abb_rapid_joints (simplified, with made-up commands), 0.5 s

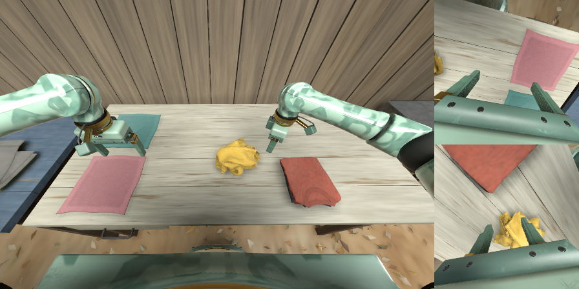R joints 75 42 -76 96 110 -110 26, 491 -218 932, -1 1 -100, -89 46 1, 60. L joints 84 66 -80 122 121 -112 91, 400 298 1001, 2 1 -100, 0 100 1, 110. Torso joints 352. Base. Head 0 52. Camera 136 0 1381, 61 0 -79, 0 -100 0
T_ROB_R: MoveAbsJ [74.6,42.2,-76.3,96.4,110.3,-110.1,25.5], v10, fine, tool0;
T_ROB_R: g_MoveTo 60.0;
T_ROB_L: MoveAbsJ [84.0,66.3,-79.9,121.9,120.5,-111.7,91.3], v10, fine, tool0;
T_ROB_L: g_MoveTo 110.0;
Set_torso [351.7];
Set_base [0.0,0.0,0.0];
Set_head [0.0,52.1];

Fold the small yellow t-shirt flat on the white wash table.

T_ROB_R: MoveAbsJ [72.4,35.4,-74.5,88.0,106.4,-109.7,5.5], v80, fine, tool0;
T_ROB_R: g_MoveTo 50.0;
Set_base [0.1,-0.2,0.0];
